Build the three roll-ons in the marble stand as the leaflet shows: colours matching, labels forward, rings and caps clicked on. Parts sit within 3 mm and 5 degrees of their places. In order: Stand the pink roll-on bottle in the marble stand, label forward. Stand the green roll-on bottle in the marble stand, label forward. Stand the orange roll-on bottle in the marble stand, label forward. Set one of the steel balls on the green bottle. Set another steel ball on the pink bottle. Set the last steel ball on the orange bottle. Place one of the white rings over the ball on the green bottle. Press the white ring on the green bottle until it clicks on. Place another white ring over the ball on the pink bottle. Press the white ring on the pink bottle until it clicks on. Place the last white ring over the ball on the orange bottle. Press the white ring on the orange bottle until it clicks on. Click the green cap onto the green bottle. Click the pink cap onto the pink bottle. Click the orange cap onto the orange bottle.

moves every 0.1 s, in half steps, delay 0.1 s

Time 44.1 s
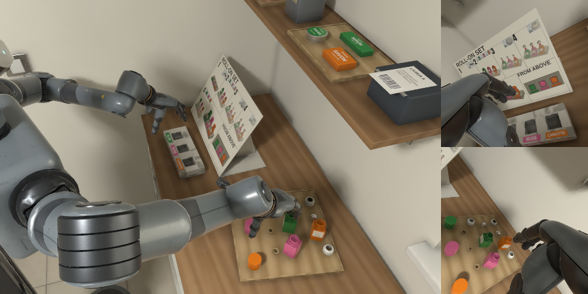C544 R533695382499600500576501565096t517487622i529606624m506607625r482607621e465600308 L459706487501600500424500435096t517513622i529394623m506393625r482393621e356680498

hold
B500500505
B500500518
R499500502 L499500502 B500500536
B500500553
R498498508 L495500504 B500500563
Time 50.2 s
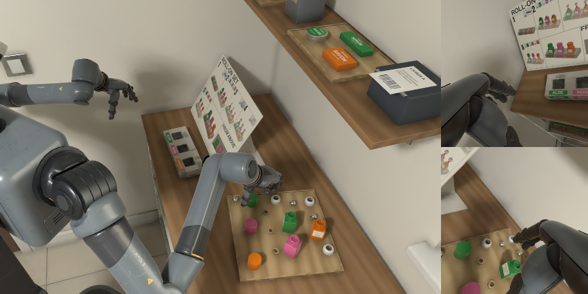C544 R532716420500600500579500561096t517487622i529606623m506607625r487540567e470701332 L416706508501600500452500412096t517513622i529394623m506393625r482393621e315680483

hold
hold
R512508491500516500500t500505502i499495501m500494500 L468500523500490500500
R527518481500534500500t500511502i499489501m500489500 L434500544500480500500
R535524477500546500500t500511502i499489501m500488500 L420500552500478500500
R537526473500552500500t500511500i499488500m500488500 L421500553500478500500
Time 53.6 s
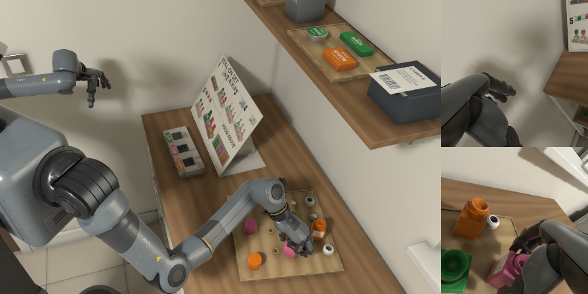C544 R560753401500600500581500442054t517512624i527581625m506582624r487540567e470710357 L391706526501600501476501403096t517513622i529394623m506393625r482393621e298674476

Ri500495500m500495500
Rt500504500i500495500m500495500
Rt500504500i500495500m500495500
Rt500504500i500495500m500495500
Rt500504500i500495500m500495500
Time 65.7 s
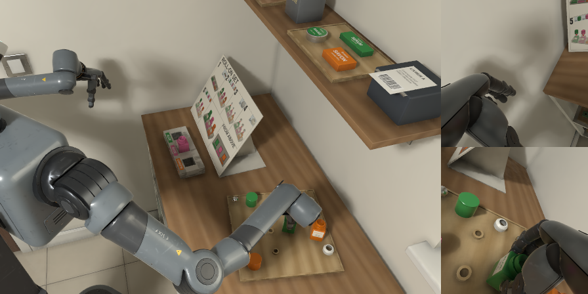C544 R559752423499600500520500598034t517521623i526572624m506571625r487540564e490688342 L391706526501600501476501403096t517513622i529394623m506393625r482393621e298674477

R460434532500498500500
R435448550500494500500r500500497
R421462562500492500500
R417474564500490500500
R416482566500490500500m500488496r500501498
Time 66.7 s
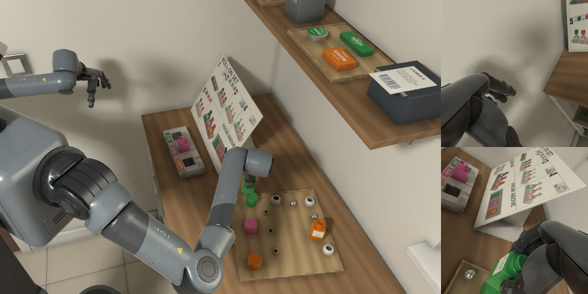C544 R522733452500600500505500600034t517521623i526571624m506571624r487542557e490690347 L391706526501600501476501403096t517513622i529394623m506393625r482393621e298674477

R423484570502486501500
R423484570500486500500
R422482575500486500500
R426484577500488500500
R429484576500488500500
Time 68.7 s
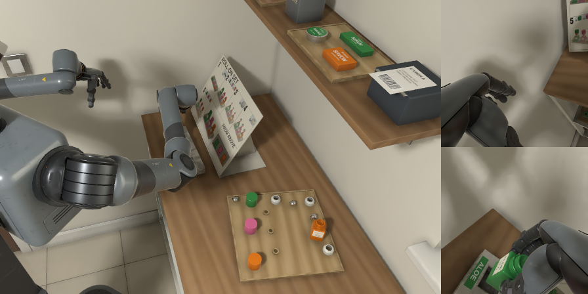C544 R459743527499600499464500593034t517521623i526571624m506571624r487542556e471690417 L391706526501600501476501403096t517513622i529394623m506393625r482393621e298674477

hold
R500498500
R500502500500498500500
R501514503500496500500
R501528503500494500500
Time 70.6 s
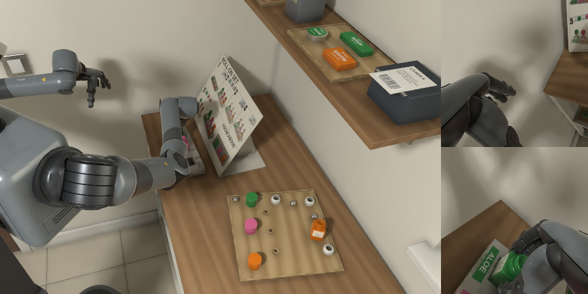C544 R459753528500600500461500592039t517518624i526573624m506572624r487542556e468690419 L391706526501600501476501403096t517513622i529394623m506393625r482393621e298674477

Rt500493500i501508500m500509500r500499504
Rt500492500r500499505
Rt500495500r500499505
R501500498t500499500i500502500r500499506
Ri500501500m500501500r500499505
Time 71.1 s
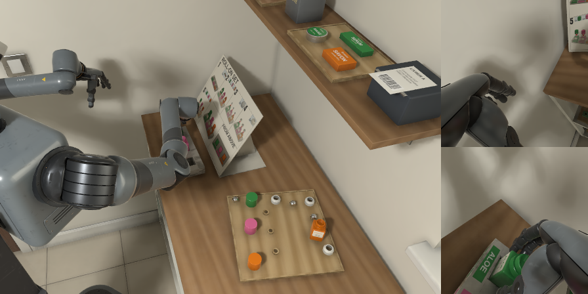C544 R459753528499600500461500592054t517511624i527581624m506581624r487541561e468690419 L391706526501600501476501403096t517513622i529394623m506393625r482393621e298674477

Rr500500504
Rr500500502
hold
R501480498
R502446497
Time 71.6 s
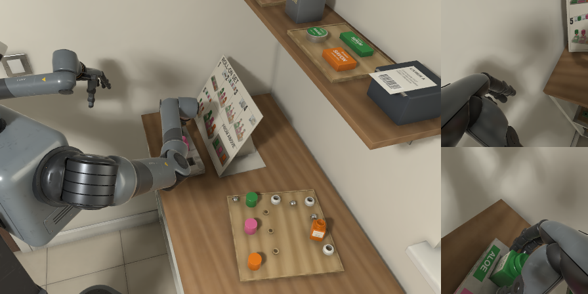C544 R459752528499600500461500592054t517511624i527582624m506582624r487540566e468690418 L391706526501600501476501403096t517513622i529394623m506393625r482393621e298674477

R512424484500502500500
R532420463500504500500
R549436441500506500500
R561456425500510500500
R568476417497510501500
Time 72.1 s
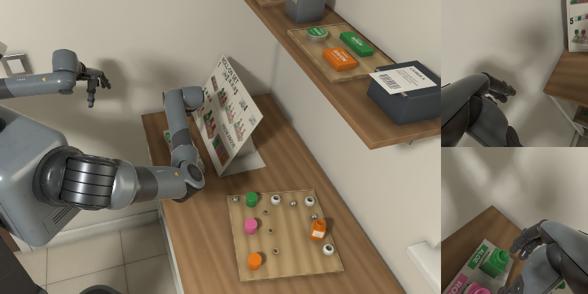C544 R469734516500600501466499594054t517511624i527582624m506582624r487540566e481692405 L391706526501600501476501403096t517513622i529394623m506393625r482393621e298674477

R569488416497510501500
R568496417500512500500
R568498417500512500500
R568498417499512502500
R571498417497512501500
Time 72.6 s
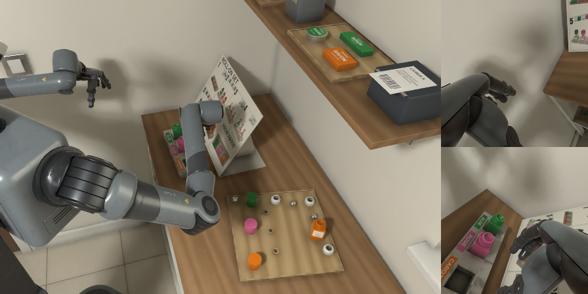C544 R488732493500600501476499597054t517511624i527582624m506582624r487540566e490694382 L391706526501600501476501403096t517513622i529394623m506393625r482393621e298674477

R573500418498514499500
R573498420500514500500
R574498423499514502500
R578498425499514502500
R579498426498514499500
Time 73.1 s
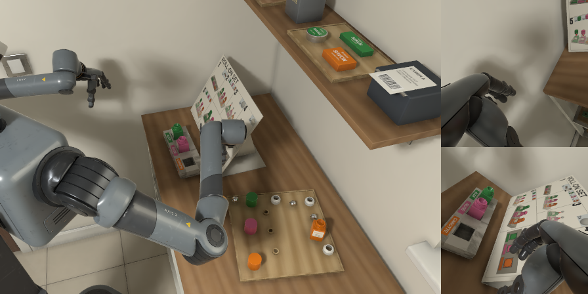C544 R508731472499600500490499599054t517511624i527582624m506582624r487540566e493691362 L391706526501600501476501403096t517513622i529394623m506393625r482393621e298674477

R579498426498514499500
R580498429500514500500
R583498431500514500500
R585496432500514500500
R586498435500514500500
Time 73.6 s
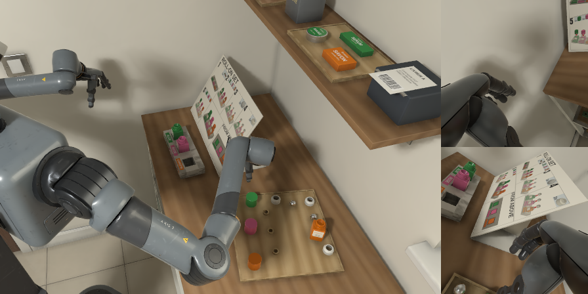C544 R530730452500600501503499600054t517511624i527582624m506582624r487540566e494686348 L391706526501600501476501403096t517513622i529394623m506393625r482393621e298674477

R587498436498514499500
R587498436498512499500
R586498438500512500500
R586496438500514500500
R589498437500512500500
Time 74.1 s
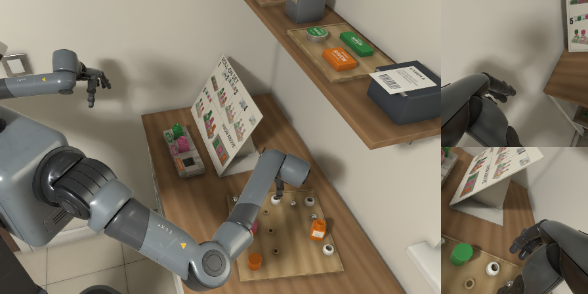C544 R554730435500600500515500599054t517511624i527582624m506582624r487540566e495681344 L391706526501600501476501403096t517513622i529394623m506393625r482393621e298674477

R586500438500510500500
R586504438498512499500
R586514438498512499500
R576526448500508500500
R553542462500506500500
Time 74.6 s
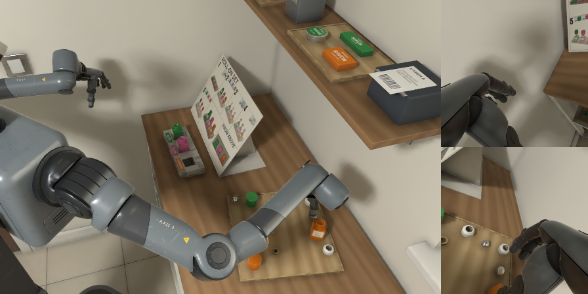C544 R577733418499600501525499597054t517511624i527582624m506582624r487540566e498679350 L391706526501600501476501403096t517513622i529394623m506393625r482393621e298674477

R529538478
R512518491
R501504498
hold
hold
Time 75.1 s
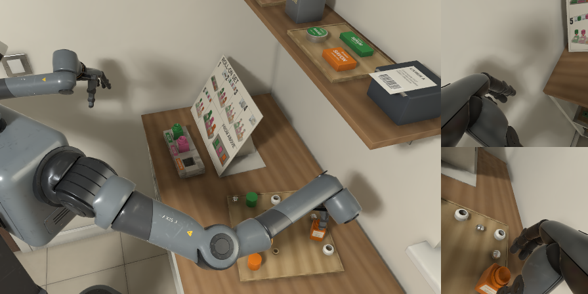C544 R581738415500600500526500597054t517511624i527582624m506582624r487540566e499679354 L391706526501600501476501403096t517513622i529394623m506393625r482393621e298674477

R502524501500498500500
R502550501
R501556503500498500500
R501548503
R498538499
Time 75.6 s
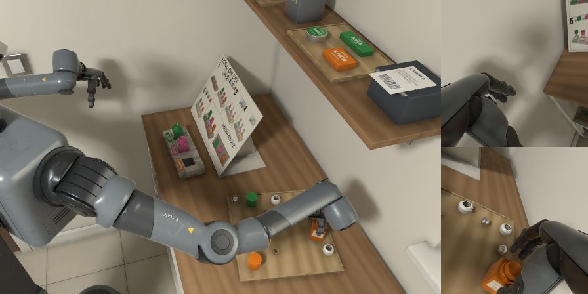C544 R582749416499600500524500597054t517511624i527582624m506582624r487540566e499682359 L391706526501600501476501403096t517513622i529394623m506393625r482393621e298674477

R498526499
R500512500
hold
R500500500
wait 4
R501498498
hold
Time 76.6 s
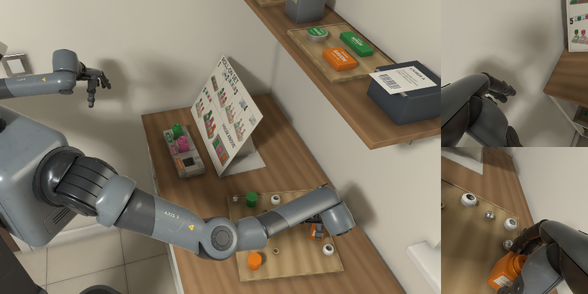C544 R582752416500600500525500597054t517511624i527582624m506582624r487540566e499683361 L391706526501600501476501403096t517513622i529394623m506393625r482393621e298674477

hold
hold
Rt500505500i500495500m500495500
hold
Rt500505500i500495500m500495500
Rt500504500i500495500m500495500
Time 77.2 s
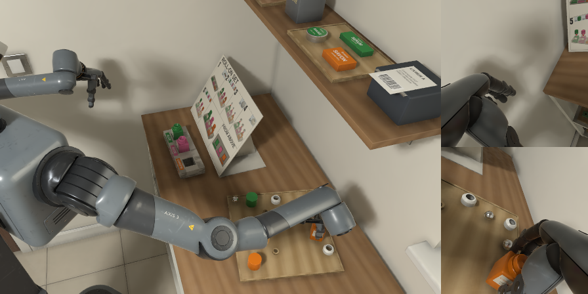C544 R582752416500600500525500597045t517516624i526577624m506577624r487540566e499683361 L391706526501600501476501403096t517513622i529394623m506393625r482393621e298674477

Rt500504500i500495500m500495500
Rt500504500i500496500m500495500
Rt500504500i500496500m500495500
Rt500501500i500499500m500499500
Rt500509499i500496500m500497499r500500499
Rt501519496i499493498m500493497r500500497
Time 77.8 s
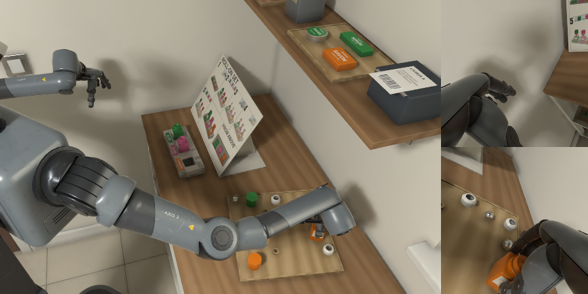C544 R582752416500600500525500597037t517519624i526572625m506572625r487540566e499683361 L391706526501600501476501403096t517513622i529394623m506393625r482393621e298674477

Rt502524494i499489498m500490497
Ri499489497r500500497
R496482502t502523494i499487497m500488496r500500497
R489452507r500500497
R470438519498504499500r500500497
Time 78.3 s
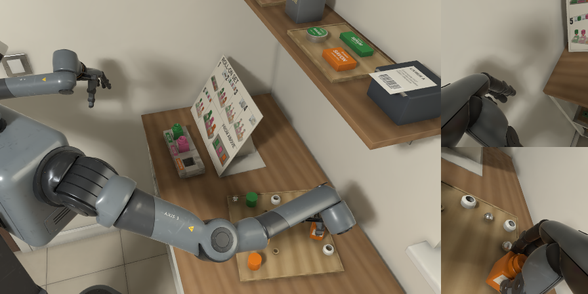C544 R581748416500600500525500597034t517521623i526571624m506571624r487540561e498682358 L391706526501600501476501403096t517513622i529394623m506393625r482393621e298674477

R442446538498508499500r500500497e484498430
R421464553500514500500
R415478561502518501500
R414488562502520501500r500501498
R414494562502520501500
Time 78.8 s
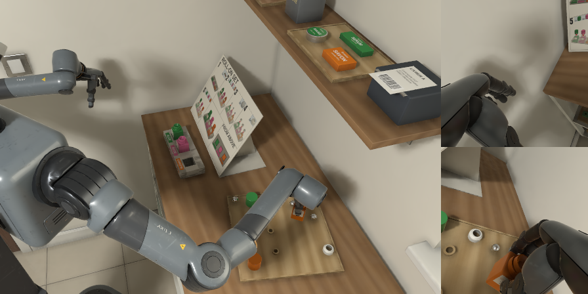C544 R561739430500600499538500593034t517521623i526571624m506571624r487540558e493684343 L391706526501600501476501403096t517513622i529394623m506393625r482393621e298674477

R412496561502522501500
R412494561502524501500r500502499
R412494561502524501500
R415494561500524500500
R415496561500526500500
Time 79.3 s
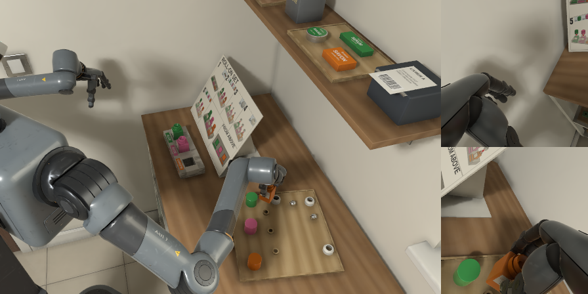C544 R537738446500600500557500582034t517521623i526571624m506571624r486543556e487693345 L391706526501600501476501403096t517513622i529394623m506393625r482393621e298674477

R415496561500526500500
R415496561500526500500
R415494561502526501500
R412494561502526501500
R415496561500524500500
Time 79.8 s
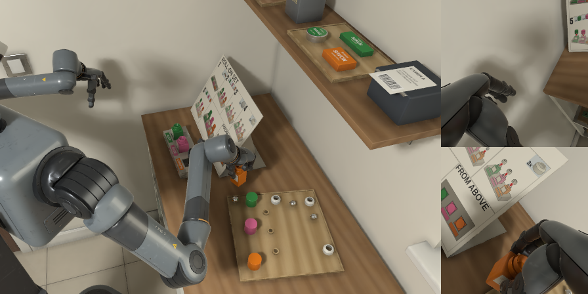C544 R514736463500600501575500566034t517521623i526571624m506571624r486543556e479705359 L391706526501600501476501403096t517513622i529394623m506393625r482393621e298674477

R415496561499524502500
R413496560499524502500
R412496561500522500500
R415498561500520500500
R413502560500520500500e464506579
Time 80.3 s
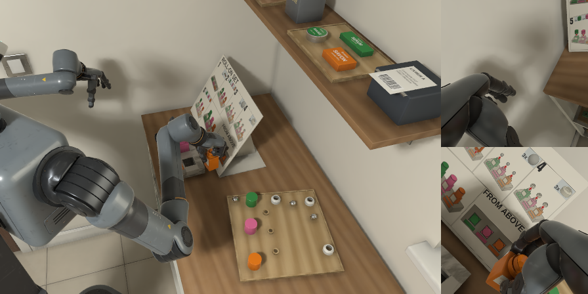C544 R490735480500600500588500548034t517521623i526571624m506571624r486543556e470710380 L391706526501600501476501403096t517513622i529394623m506393625r482393621e298674477

R416512559500518500500e462500575
R427524552500514500500e461500561
R448538536500510500500
R470536519500506500500
R490518505
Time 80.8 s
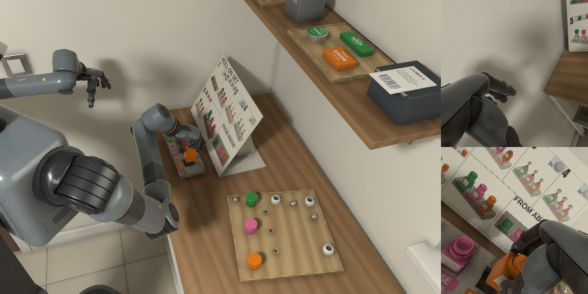C544 R473742491500600500593500537034t517521623i526571624m506571624r486543556e461711394 L391706526501600501476501403096t517513622i529394623m506393625r482393621e298674477

hold
hold
R500500500
R500508500t504523494m500488497 L500500500
R503520499500502500500
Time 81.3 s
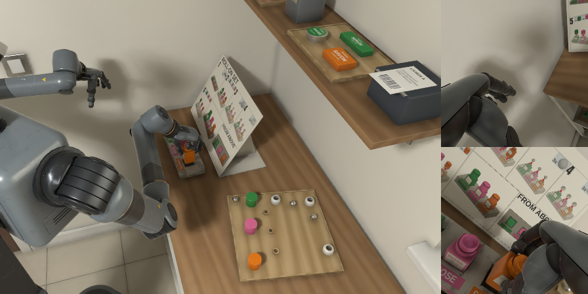C544 R473744491500600500593500537034t517521623i526571624m506571624r486543556e461711394 L391706526501600501476501403096t517513622i529394623m506393625r482393621e298674477

R504528498
R501528498
R500526500
R499524502
R500518500
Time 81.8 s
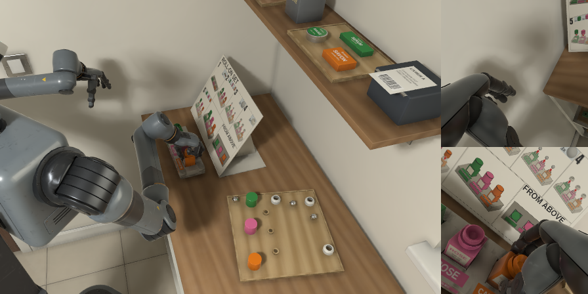C544 R474751491500600500593500536034t518521624i526571624m506571625r486543556e460712393 L391706526501600501476501403096t517513622i529394623m506393625r482393621e298674477

hold
hold
R500504500t501523494m500489496
hold
Rt500512498i500494499m500495499
Rt501500500i500500501m500500501
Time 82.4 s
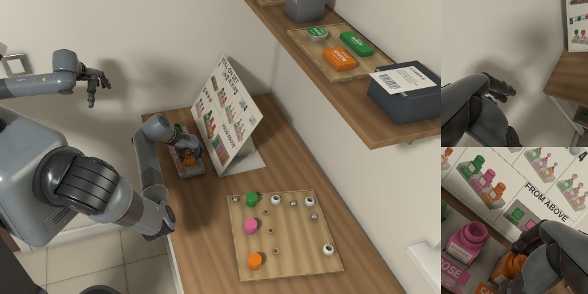C544 R474752491500600500593500536034t518521624i526571625m506571625r486543556e460712392 L391706526501600501476501403096t517513622i529394623m506393625r482393621e298674477

Rt501499500i500501500m500501500
Rt501499500i500501500m500501500
Rt500499500i500502500m500502500
Rt500498500i500503500m500503500
Rt499494500i501507500m500508500r500499504
R500500500t499495500i500505500m500506500r500497506
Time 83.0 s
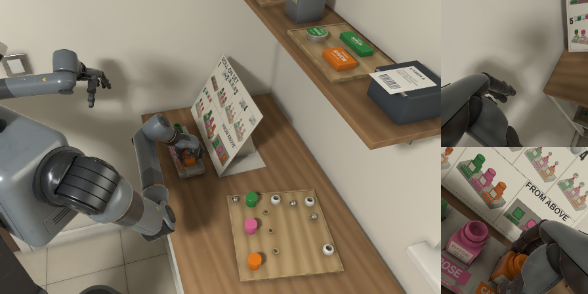C544 R474752491500600500593500536041t518517624i526575625m506575625r486543556e459712392 L391706526501600501476501403096t517513622i529394623m506393625r482393621e298674477

Rt499497500r500497507
Rt499500500r500499505
Rr500500504
Rr500500503
R504480498r500500502
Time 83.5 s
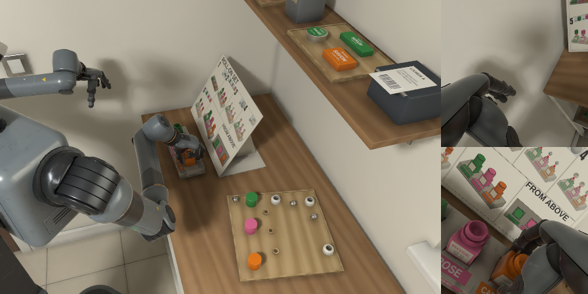C544 R474752491500600500593500536049t517514624i526579625m506580625r487540565e459712392 L391706526501600501476501403096t517513622i529394623m506393625r482393621e298674477

R509448493
R527436479e523494488
R555450456500498500500e537496462
R578476440500496500500
R588494431499496502500
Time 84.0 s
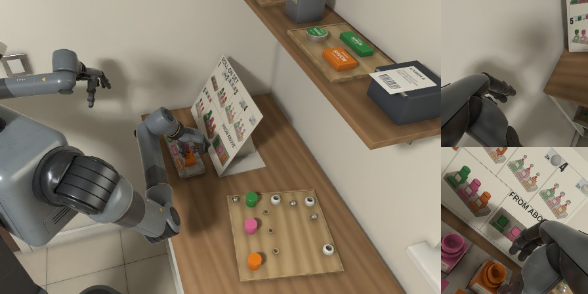C544 R482741485500600500593500537049t517514624i526579625m506580625r487540566e466711385 L391706526501600501476501403096t517513622i529394623m506393625r482393621e298674477

R591504433500496500500
R591508438500494500500
R590510444500494500500e534486439
R594510449500494500500e535480446
R598508454500494500500e531480453
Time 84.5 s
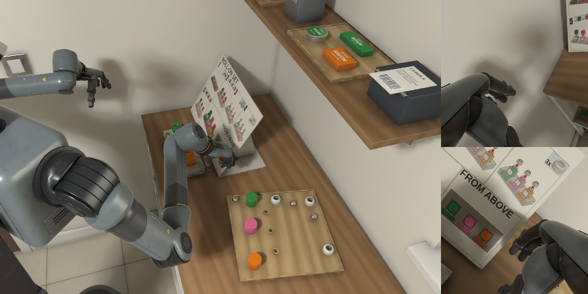C544 R507742468500600500591500541049t517514624i526579625m506580625r487540566e475708367 L391706526501600501476501403096t517513622i529394623m506393625r482393621e298674477

R599508455500494500500e528478461 L500500500
R601508456498494499500
R603506461501494498500
R603508464501494498500
R603508464500494500500
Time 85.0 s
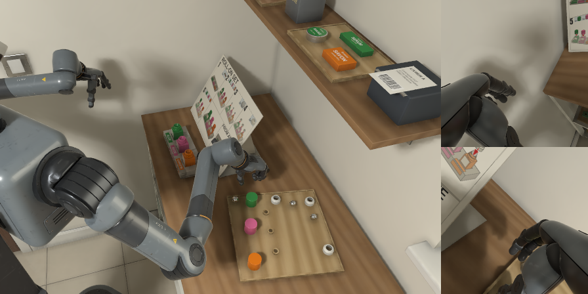C544 R534745456500600500588500547049t517514624i526579625m506580625r487540566e482702360 L391706526501600501476501403096t517513622i529394623m506393625r482393621e298674477

R602508466500496500500
R602510466501496498500
R593514469501496498500e528474508
R578520475
R552518483
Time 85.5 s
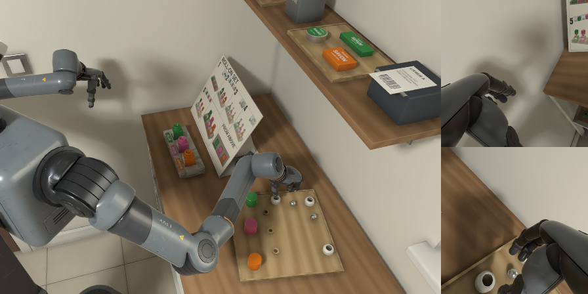C544 R561748447499600500586500551049t517514624i526579625m506580625r487540566e490696362 L391706526501600501476501403096t517513622i529394623m506393625r482393621e298674477

R521510492
hold
hold
hold
hold
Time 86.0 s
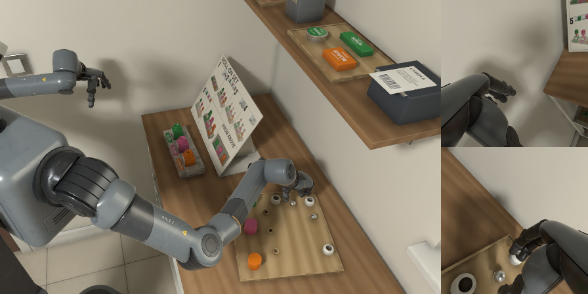C544 R566750446500600500586500551049t517514624i526579625m506580625r487540566e490695362 L391706526501600501476501403096t517513622i529394623m506393625r482393621e298674477

hold
R499502502
hold
hold
hold
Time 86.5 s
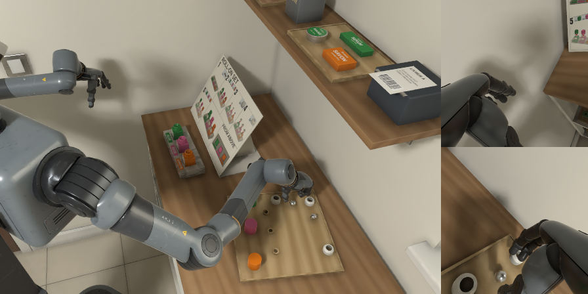C544 R566750446500600500586500551049t517514624i526579625m506580625r487540566e490695363 L391706526501600501476501403096t517513622i529394623m506393625r482393621e298674477

R500526500t500505500i499494500m500494500
R500550500
R500550500t500505500i499494500m500494500
R502534501t500504500
R500516500t500505499i500496499m500496499
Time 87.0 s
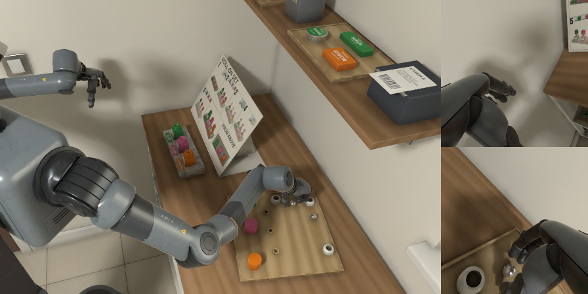C544 R566760446500600500586500551037t517519624i526572625m506573625r487540566e488698365 L391706526501600501476501403096t517513622i529394623m506393625r482393621e298674477

Rt500501500i500500499m500499500
Rt500501500i500501500
Rm500501500
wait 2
R500500500t500506500i499494500m500494500
Rt500511500i499489500m500488500
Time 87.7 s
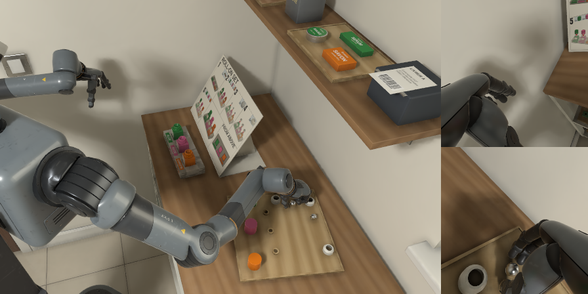C544 R566760446500600500586500551034t517521624i526573625m506572625r487540566e488698365 L391706526501600501476501403096t517513622i529394623m506393625r482393621e298674477

Rt500503500i500498500m500499500
Rt501507499i500496499m500497499r500500499
Rt500502500i500495500m500496500r500500501
Rt500504500i500495500m500495500
Rt500499500i500501500m500498500r500500501
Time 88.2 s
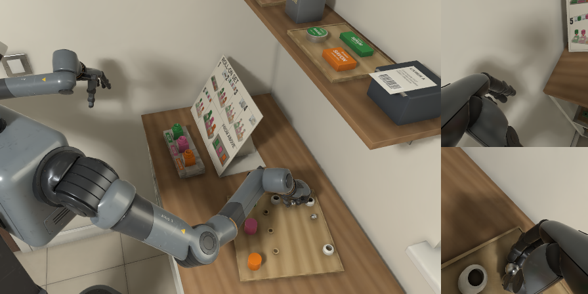C544 R566760446500600500586500551017t517530624i525564625m506563625r487540567e488698365 L391706526501600501476501403096t517513622i529394623m506393625r482393621e298674477

Rt500505498i500500499m500500499r500500499
Rt501510497i500497498m500498498r500500497
Rt501509498
R497480501i500496499m500496498r500500497
R493444503m500496499r500500497
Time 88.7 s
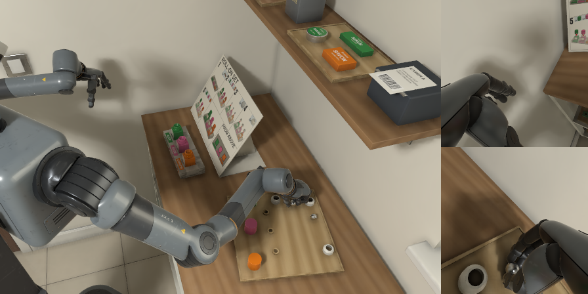C544 R566760446500600500586500551015t517532623i525564624m506564624r487540564e488698365 L391706526501600501476501403096t517513622i529394623m506393625r482393621e298674477

R476422509500496500500r500500497
R448422520500492500500t501508498i500495499m500496499r500500497
R421440530500490500500t501509497i500494499m500495498r500500497
R408458536500488500500t501511497e494504483
R401476541499486502500r500501497
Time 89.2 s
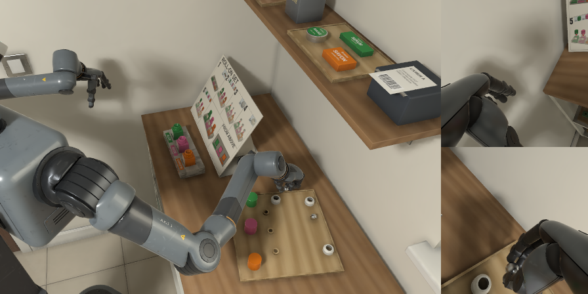C544 R553742451500600501583499556015t517532623i525563624m506563624r487540560e488697358 L391706526501600501476501403096t517513622i529394623m506393625r482393621e298674477

R397486543499484502500t501511497i499493498m500494498
R397492543499484502500
R397494543500484500500r500501499
R398494542500484500500
R397494543499482502500
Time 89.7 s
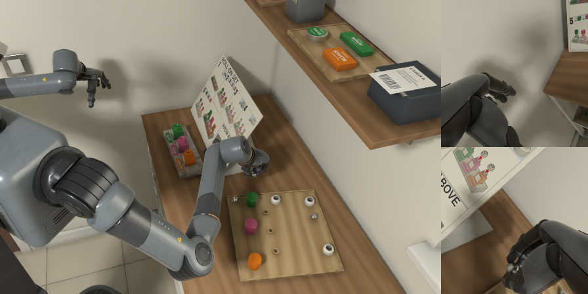C544 R525739463501600500574499567014t517532623i525563625m506563624r487542557e483701360 L391706526501600501476501403096t517513622i529394623m506393625r482393621e298674477

R400494547499482502500e490510524
R402494551500482500500e492510533
R406494556500482500500e490512540
R407492561500482500500e488510551
R412492566502482501500
